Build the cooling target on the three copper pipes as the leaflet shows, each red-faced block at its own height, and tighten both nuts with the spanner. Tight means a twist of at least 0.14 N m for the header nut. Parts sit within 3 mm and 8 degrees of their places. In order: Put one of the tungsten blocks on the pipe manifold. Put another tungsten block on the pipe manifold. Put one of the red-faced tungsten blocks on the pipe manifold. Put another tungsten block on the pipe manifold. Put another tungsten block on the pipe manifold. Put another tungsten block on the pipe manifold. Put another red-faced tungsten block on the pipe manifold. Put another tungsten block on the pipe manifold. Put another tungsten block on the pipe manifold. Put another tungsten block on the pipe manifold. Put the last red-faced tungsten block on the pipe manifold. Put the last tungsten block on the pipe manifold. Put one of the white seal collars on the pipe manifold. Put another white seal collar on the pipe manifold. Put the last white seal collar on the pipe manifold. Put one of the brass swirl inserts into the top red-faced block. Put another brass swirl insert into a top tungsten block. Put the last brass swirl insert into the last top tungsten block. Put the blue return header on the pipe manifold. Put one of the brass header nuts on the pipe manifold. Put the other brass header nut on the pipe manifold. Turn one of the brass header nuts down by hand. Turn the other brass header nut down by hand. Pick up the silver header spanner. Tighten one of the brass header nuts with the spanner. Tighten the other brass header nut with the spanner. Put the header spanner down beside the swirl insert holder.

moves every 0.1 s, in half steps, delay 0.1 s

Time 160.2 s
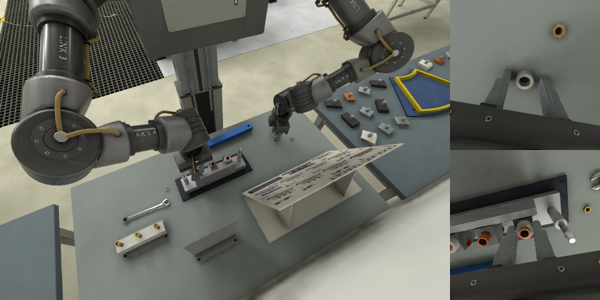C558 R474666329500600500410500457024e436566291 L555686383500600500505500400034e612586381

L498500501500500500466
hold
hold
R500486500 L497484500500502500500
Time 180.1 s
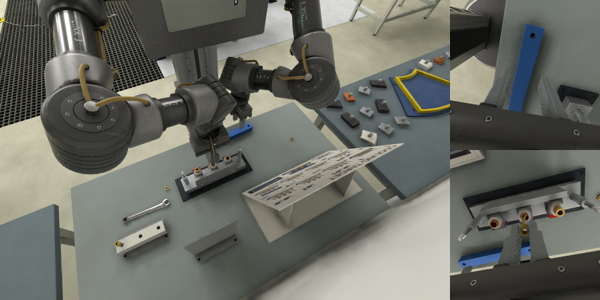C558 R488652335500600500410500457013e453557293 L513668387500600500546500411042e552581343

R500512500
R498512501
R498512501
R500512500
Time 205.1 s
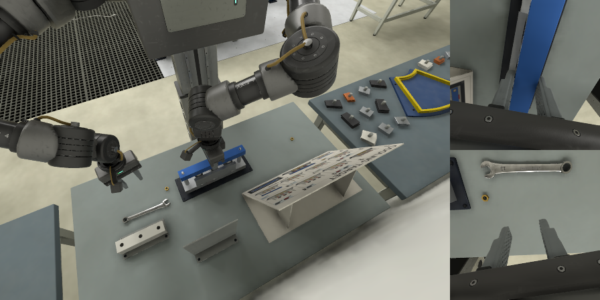C558 R420661318500600500418500442042e370557304 L488661335500600500457500591030e541562336

hold
hold
hold
L501500502500500500512
hold
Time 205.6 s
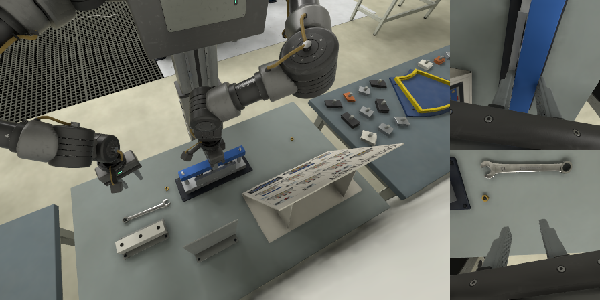C558 R420661318500600500418500442042e370557304 L488662335500600500457500590030e541563336

hold
L500500500
R511502502500498500500 L500492500
R532506504500492500500 L503468500500498500500
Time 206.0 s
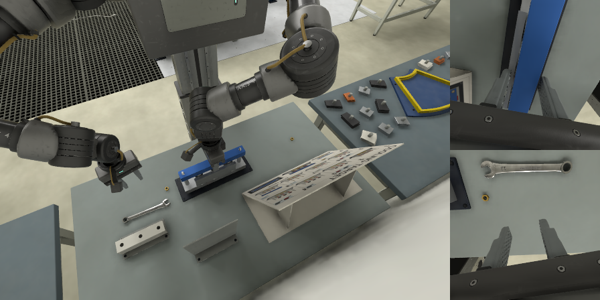C558 R420661318500600500418500442042e370557304 L488662335500600500457500590042e541563336

R561512506500484500500 L515448507500488500500
R586520510498474501500e604528450 L545448522500468500500
R594528511498470501500 L572460535500446500500
R580532509500476500500 L586474542500426500500e580482502
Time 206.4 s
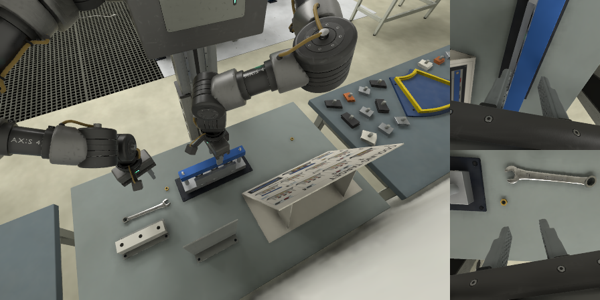C558 R433665320500600500427500432042e382561298 L493652338500600500445500583042e546558335

R553530506500484500500 L585484540502414499500e574478504
R522518504 L575490540502408499500e572486508
L566494537502406499500e560482509
L563496533500404500500e554482510
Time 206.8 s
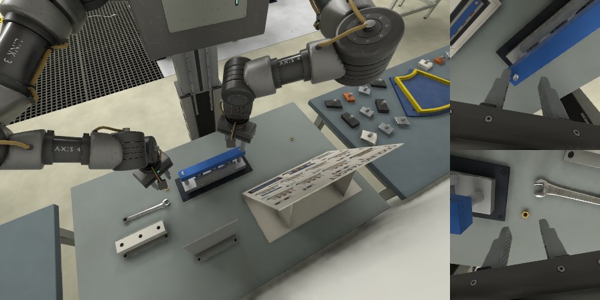C558 R442670321500600500434500425042e397567294 L510649346500600500407500537042e562555336

L564498531500402500500e556492514
L561500530500404500500
L560498529500404500500
L557498528502404499500
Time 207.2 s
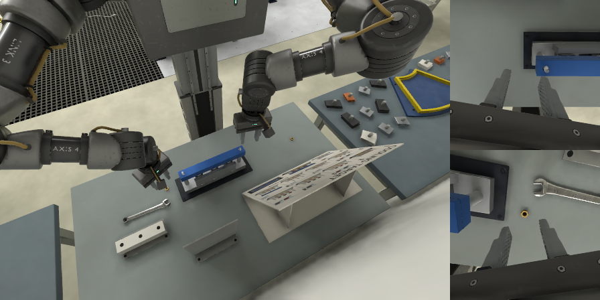C558 R442669321500600500434500425042e396567294 L522649352500600499405500470042e573553338

L554500528503404500500
L553500529500404500500
L554500528500404500500e551498527
L554502528500404500500
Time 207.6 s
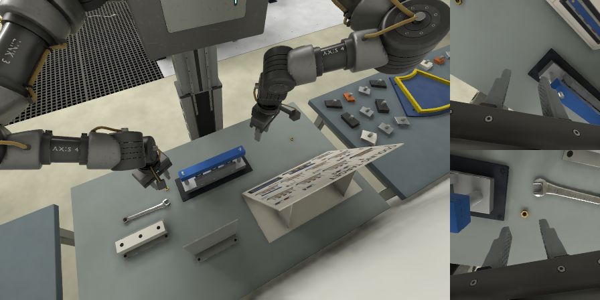C558 R442669321500600500434500425042e396567294 L533649358500600500444500417042e586555344

L556504527500402500500
L554504528500404500500
L556504527500404500500
L557508528500404500500
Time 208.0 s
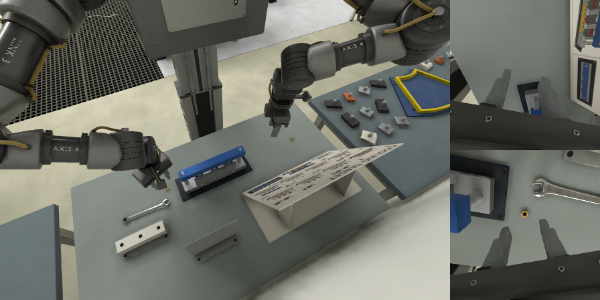C558 R442669321500600500434500425042e396567294 L546649364500600500518500402042e601556353

L558512530500404500500
L560514533502406499500
L565518532500406500500
L566524531500406500500
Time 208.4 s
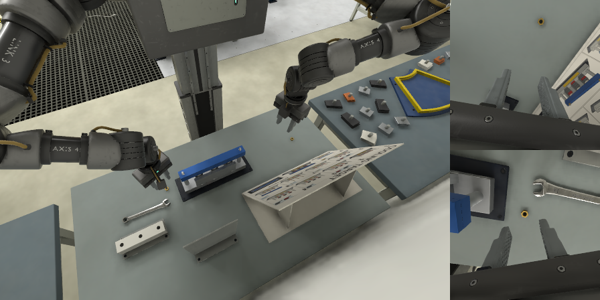C558 R442669321500600500434500425042e396567294 L558652370500600500576500435042e614558366

L565536532500408500500
L563552533500414500500
L557564528500426500500
L538566519500446500500
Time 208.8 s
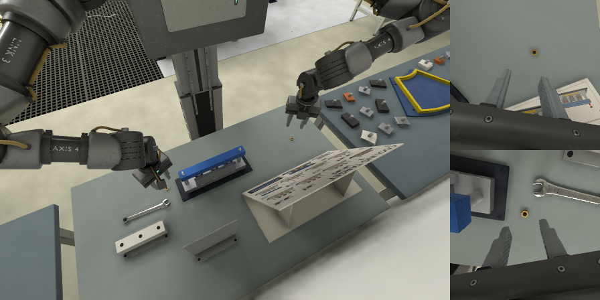C558 R442669321500600500434500425042e396567294 L570660376500600500599500484042e623562380

L519554509500466500500
L507530503
hold
hold
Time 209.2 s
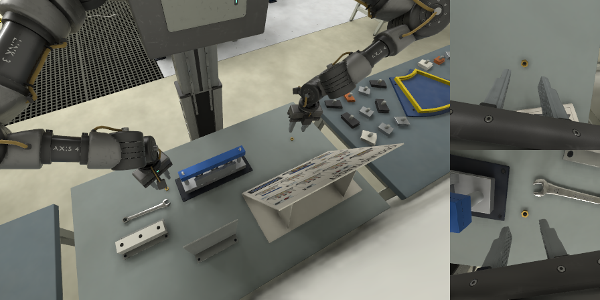C558 R442669321500600500434500425042e396567294 L574669378500600501600500505042e626568390

hold
L498500501
hold
R500508500
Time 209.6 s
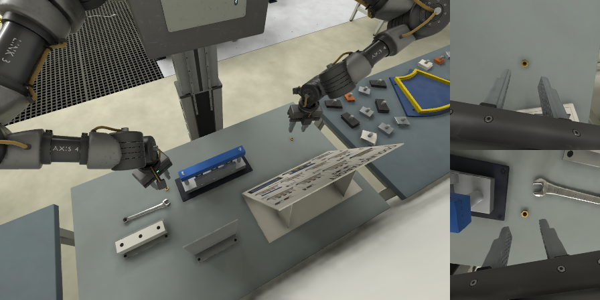C558 R442669321500600500434500425042e396567294 L574669378500600500600500505042e626568390

R500528500500498500500
R500548500500496500500
R498562501
R500562503500498500500
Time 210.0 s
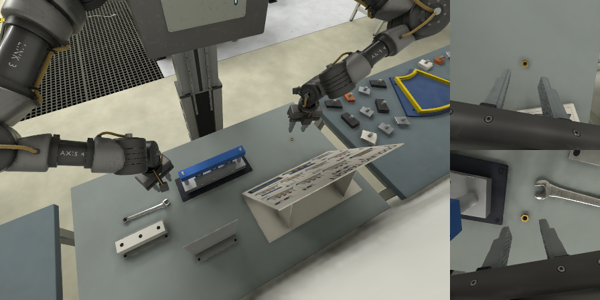C558 R442678321500600500435500424042e397573296 L573669378500600500600500504042e626568390

R500550503
R500534500
R500518500
hold
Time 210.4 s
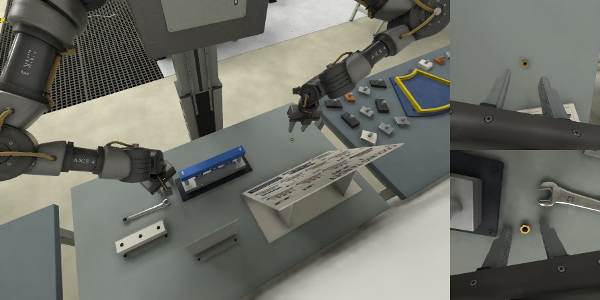C558 R442686321500600500436500424042e397577298 L573669378500600500600500504042e626568390

hold
R500498500500500500460
R500498500500500500460
R500500500500500500460
hold
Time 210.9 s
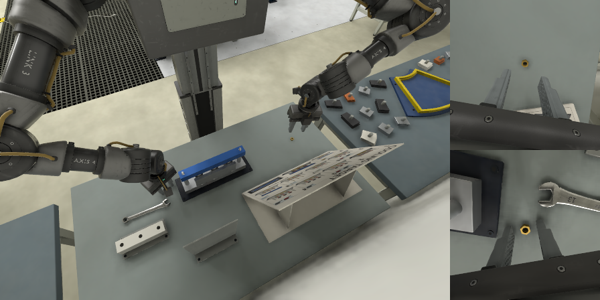C558 R442686321500600500436500424027e397578298 L573669378500600500600500504042e626568389

hold
hold
R500498500
R500478500500494500500
R500452500500484500500
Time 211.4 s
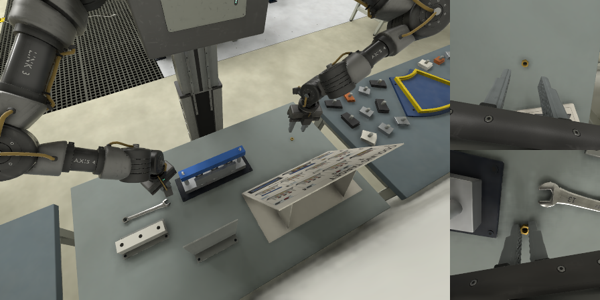C558 R442686321500600500436500424012e397578298 L573669378500600500600500504042e626568389

R502428496500458500500
R505418494500430500500e510434473
R510420490500412500500e519430472
R515430487501404502500
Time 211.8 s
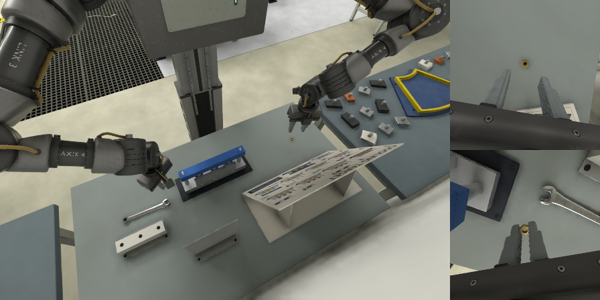C558 R443673320500600499459500409012e397569295 L573669378500600500600500504042e626568389

R519442479501402502500
R526452471501402502500
R532460470500402500500
R538466470500402500500
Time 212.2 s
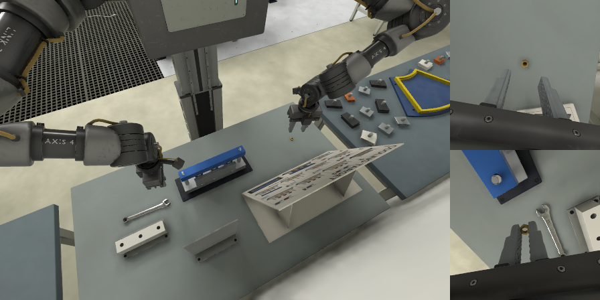C558 R447660316500600500526500404012e402557290 L573669378500600500600500504042e626568389

R544466486500400500500e548462485
R550464504500400500500e560462484
R548464530500406500500
R543468550500414500500
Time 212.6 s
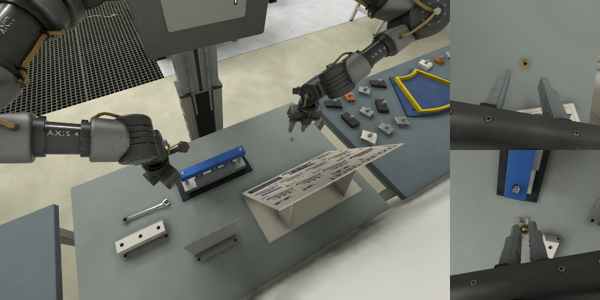C558 R455653313500600500582500443012e411550287 L573669378500600500600500504042e626568389

R532490551500434500500
R523514540500458500500
R511520522500482500500
R503510508500494500500
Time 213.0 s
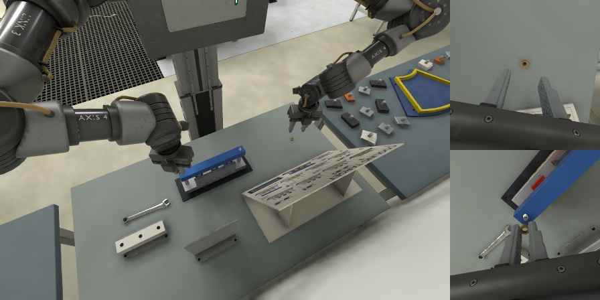C558 R462651322500600500599500487012e423550287 L574669378500600500600500504042e626568389

R500502500
hold
hold
hold
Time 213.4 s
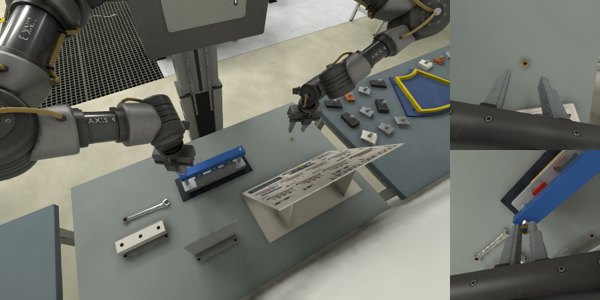C558 R463652323500600500600500490012e425551287 L573669378500600500600500504042e626568389

R500502500
R500504500
R500508500
R500510500
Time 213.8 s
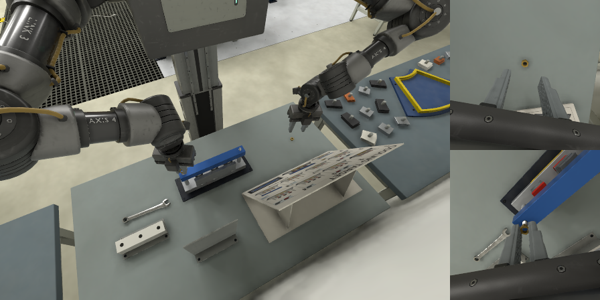C558 R463652323500600500599500490012e425552287 L574669378500600500600500504042e626568389

R500512500
R500512500
R500512500
R500508500
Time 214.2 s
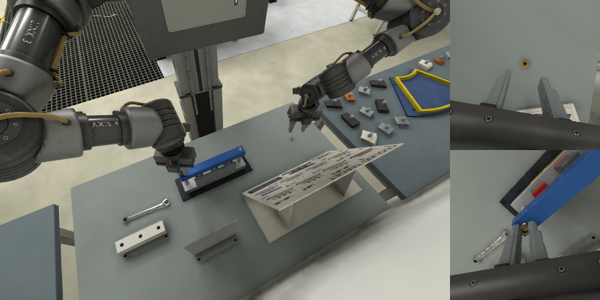C558 R463655323500600500599500490012e425554287 L573669378500600500600500504042e626568389

R500500500
hold
hold
hold
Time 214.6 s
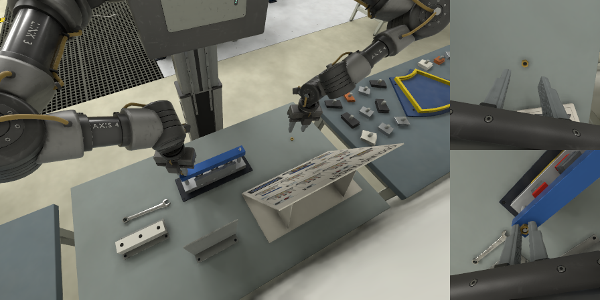C558 R463655323500600500600500490012e424554287 L573669378500600500600500504042e626568389

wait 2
R500500500500544500500
R500500500500590500500
R500500500500614500500
R500500500500616500500e496506501
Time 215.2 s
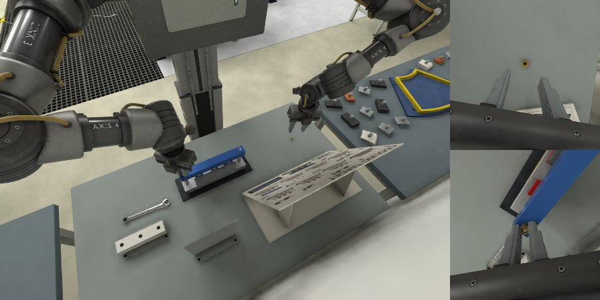C558 R463655323500600500588500452012e424555287 L573669378500600500600500504042e626568389

R500500500500616500500
R500500500500616500500
R500500500500616500500e496504501
R500500500500616500500
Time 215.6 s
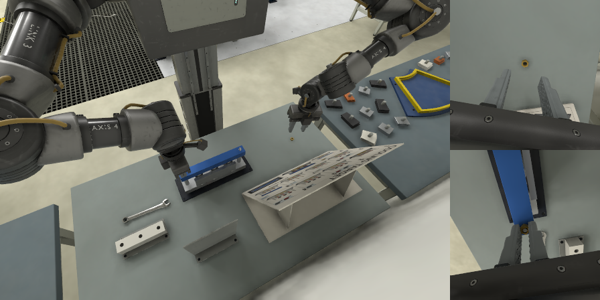C558 R463655323500600500525500403012e423557288 L573669378500600500600500504042e626568389

R500500500500614500500
R500500500500616500500
R500500500500616500500e494504499
R500500500500616500500
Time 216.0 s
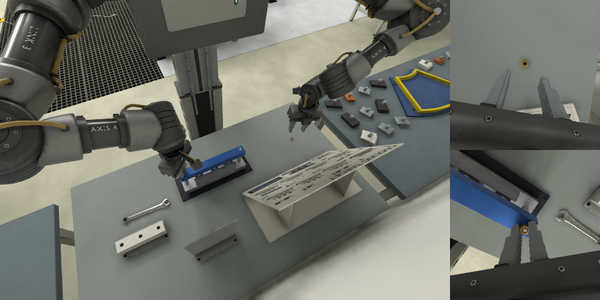C558 R463655323500600500447500415012e421558288 L573669378500600500600500504042e626568389

R500500500500616500500
R500500500500616500500e498504501
R500500500500618500500
R500500500500616500500
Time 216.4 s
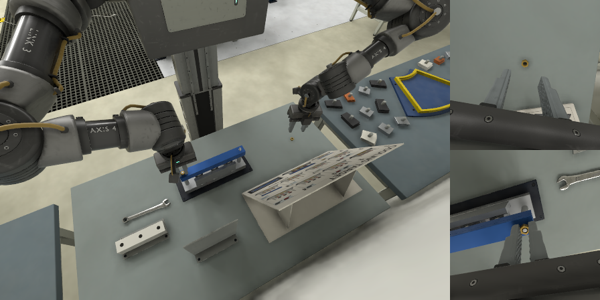C558 R463655323500600500402500481012e421559288 L573669378500600500600500504042e626568389

R500500500500616500500
R500500500500616500500e497506502
R500500500500616500500
R500500500500616500500
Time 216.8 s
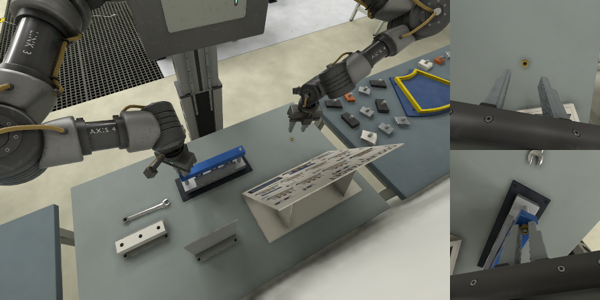C558 R463655323500600500414500550012e420561288 L573669378500600500600500504042e626568389

R500500500500616500500e498504501
R500500500500616500500
R500500500500616500500
R500500500500616500500
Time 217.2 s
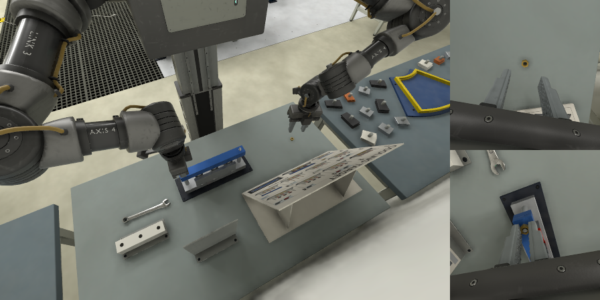C558 R463656323500600500478500597012e419562289 L573669378500600500600500504042e626568389

R500500500500616500500e498504501
R500500500500610500500
R500500500500572500500
hold
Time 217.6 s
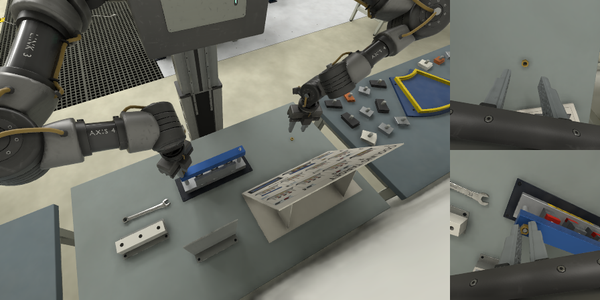C558 R463656323500600500554500584012e419563289 L573669378500600500600500504042e626568389

hold
R500500500500500500500
hold
L500512500
L500532500
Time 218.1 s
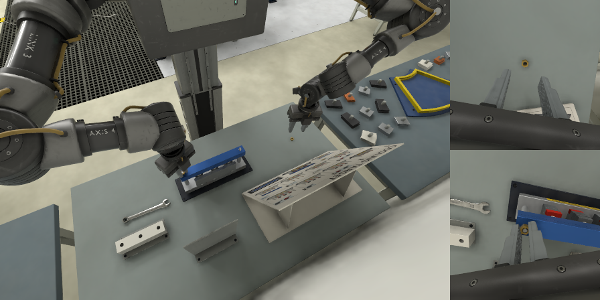C558 R463656323500600500565500576012e418563289 L573669378500600500600500504042e626568389

L498552501
L500562500
L501560502
L501548502
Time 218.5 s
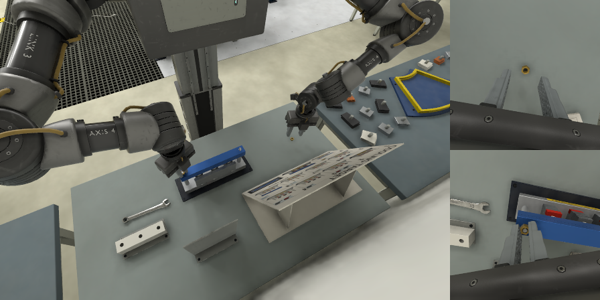C558 R463656323500600500565500576012e418563289 L573679378500600501600500504042e624575391

L500530500
L499512498
L500502500500502500500
L498500501
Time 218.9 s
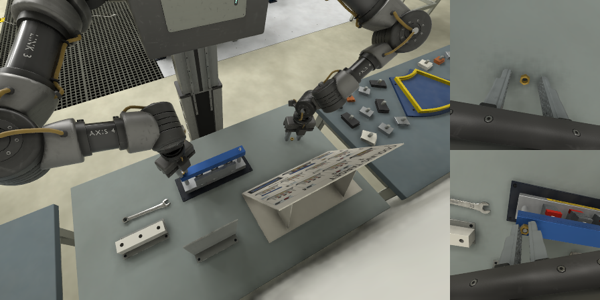C558 R463656323500600500565500576012e418563289 L574686378500600501600500504042e623579392

hold
R500500500500502500510 L500500500500500500460
R500500500500502500509 L500500500500500500460
L500500500500500500462
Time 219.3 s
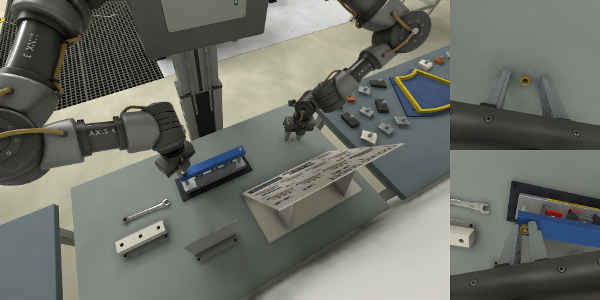C558 R463656323500600500565500576020e418563289 L573686378500600501600500504031e623579392

hold
hold
hold
R498500501500492500500 L499494498
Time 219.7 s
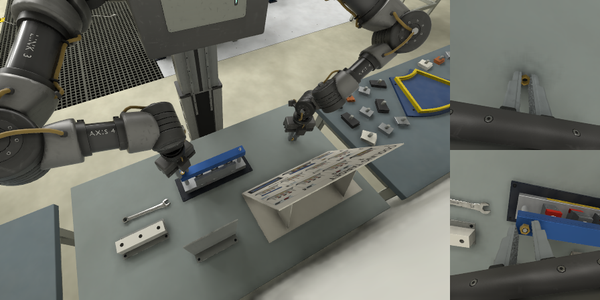C558 R463656323500600500565500576021e418563289 L573686378500600501600500504012e623579392

R498500501500450500500 L493472497e503482488
R500500500500406500500 L481446491500504500500e502470472
R500500500500382500500 L453428475500512500500e481470435
R499500498500378500500 L422422460500522500500e451474397
